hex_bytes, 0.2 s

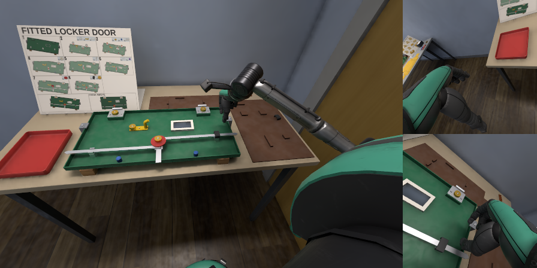R 101 378 493, 1 100 1, -10 -1 99, 22, tips 15 21 124, 15 72 125, 7 44 74, -10 41 66, -21 39 59. L -522 240 27, 0 100 1, 76 1 -65, 96, tips 15 12 123, 21 -106 124, 4 -106 125, -13 -107 122, -28 -104 102. Base. Head -30 40. Camera 499, 4 70 71, 100 -5 0

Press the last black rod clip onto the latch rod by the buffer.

7FB808806800800800C6480080080080080080080080080080080080080080080080A7FD7FF8008008000008008008008008008008008008008008008008008008008AA6E4800800800
